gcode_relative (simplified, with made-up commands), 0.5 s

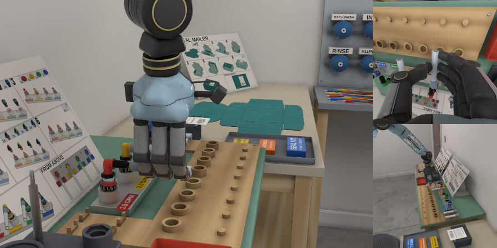R 768 -29 95, -7 -20 -98, 35 91 -21, 9, tips 0 -17 175, 30 15 178, 0 15 178, -30 15 178. Camera 844 692 375, -14 -95 -28, -99 15 0

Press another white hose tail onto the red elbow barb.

G91 G1 X-2.2 Y-4.4 Z0.2 A0.0 B0.0 C0.0 S0.0
